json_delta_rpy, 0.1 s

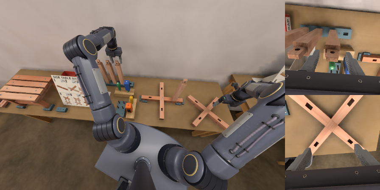R 533 -395 215, 0 0 -100, 32 -95 0, 100. L 539 478 316, -1 0 -100, 31 -95 0, 60. Base. Camera 36 27 857, 47 20 -86, 40 -92 0

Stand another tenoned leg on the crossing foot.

{"left": {"position": {"x": -0.2, "y": 0.3, "z": -9.3}, "rotation": {"roll": -0.1, "pitch": -0.3, "yaw": 0.0}}}
